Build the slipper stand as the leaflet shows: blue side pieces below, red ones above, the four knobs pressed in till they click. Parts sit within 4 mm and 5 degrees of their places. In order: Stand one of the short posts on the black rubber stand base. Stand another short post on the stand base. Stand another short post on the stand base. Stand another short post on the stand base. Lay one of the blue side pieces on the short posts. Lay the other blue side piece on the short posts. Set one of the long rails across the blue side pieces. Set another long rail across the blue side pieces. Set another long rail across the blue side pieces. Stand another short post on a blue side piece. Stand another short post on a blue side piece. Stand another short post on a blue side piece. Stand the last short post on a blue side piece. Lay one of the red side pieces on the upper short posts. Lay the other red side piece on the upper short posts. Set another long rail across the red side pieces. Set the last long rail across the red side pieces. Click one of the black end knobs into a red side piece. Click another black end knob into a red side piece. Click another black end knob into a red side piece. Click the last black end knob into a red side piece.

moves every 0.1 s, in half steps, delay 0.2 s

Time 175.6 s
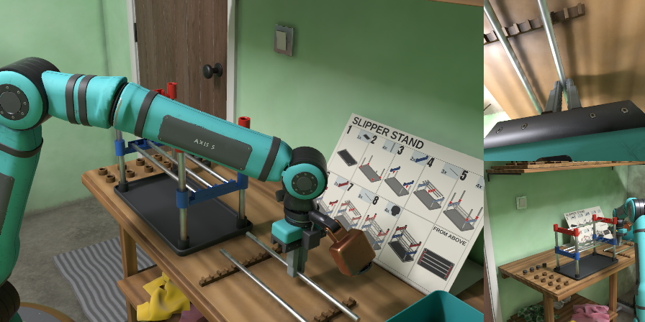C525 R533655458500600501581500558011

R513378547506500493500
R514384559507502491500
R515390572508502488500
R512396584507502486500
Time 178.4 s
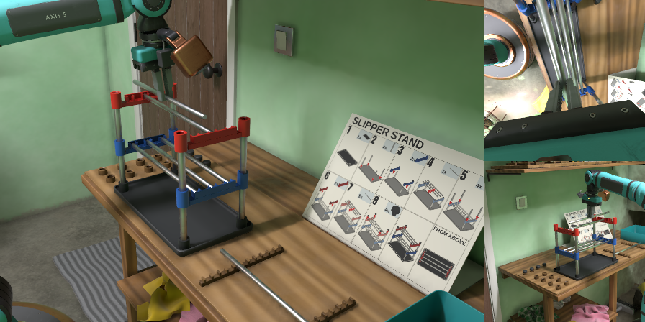C525 R455588525506600504580493559011

hold
R497504499
hold
hold
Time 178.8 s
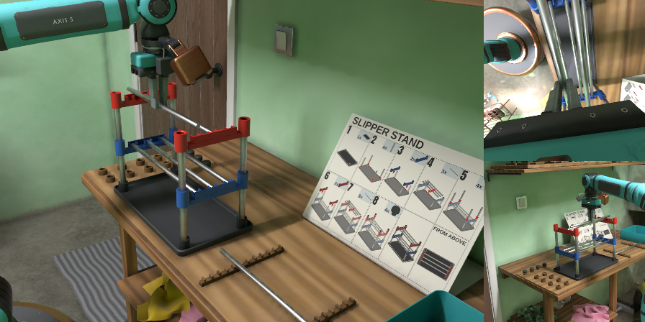C525 R454592525500600500580500559011

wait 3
R499498498
R498498496
hold
hold
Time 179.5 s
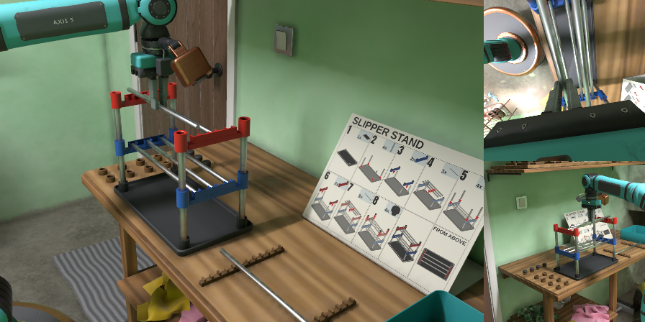C525 R454592525500600500580500559011

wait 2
R499504498
R499508498
R497510499
R497510499
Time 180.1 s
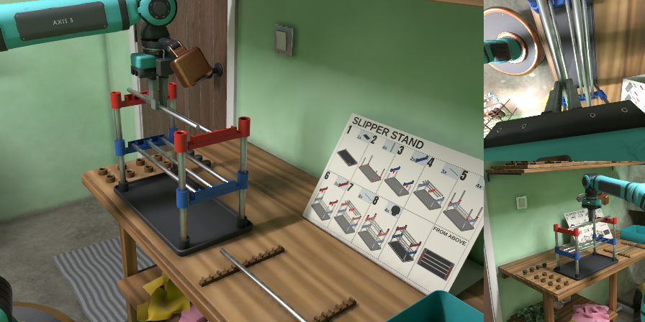C525 R454593525500600500580500559011

R497512499
R497512499
R497510499
R497510499
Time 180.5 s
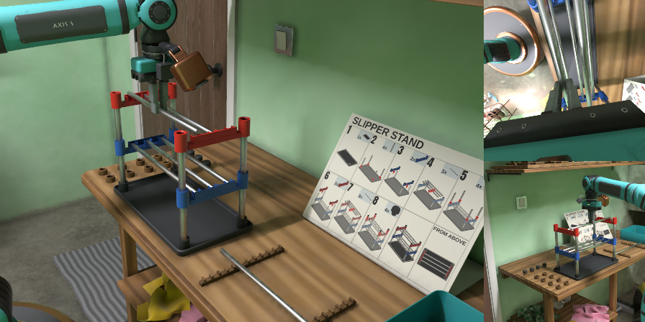C525 R454595524500600500580500559011

R497512499
R497512499
R497508499
hold
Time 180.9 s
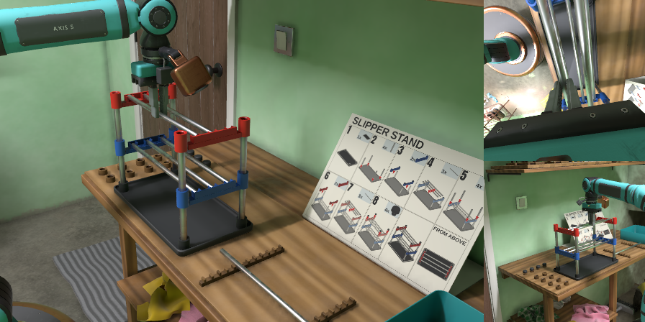C525 R454598524500600500580500559011

hold
R500498500500500500523
hold
hold
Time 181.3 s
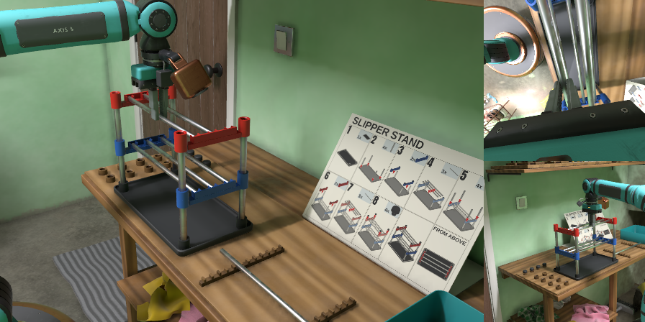C525 R454598524499600500580500559017

R497498499
R497494499
R497480499
R504464494499500498500
R518448477497500497500
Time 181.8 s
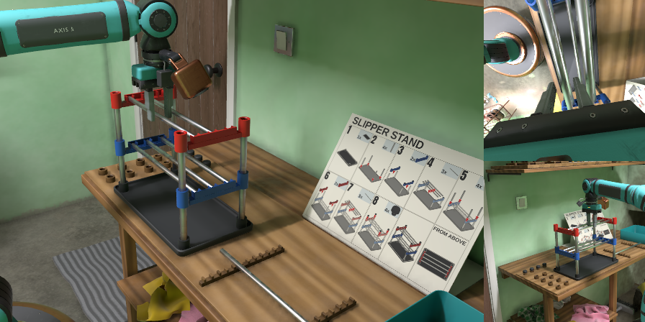C525 R454598525499600500580500559034

R539444455496500495500
R562452432493500494500
R577466415491500493500
R584480406490500491500
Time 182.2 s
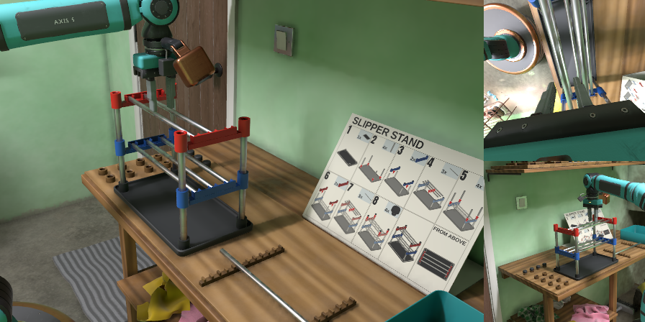C525 R459589520502600498580500559034

R586494400488498492500
R585506399488498492500
R585518399488500492500
R583528399487500490500
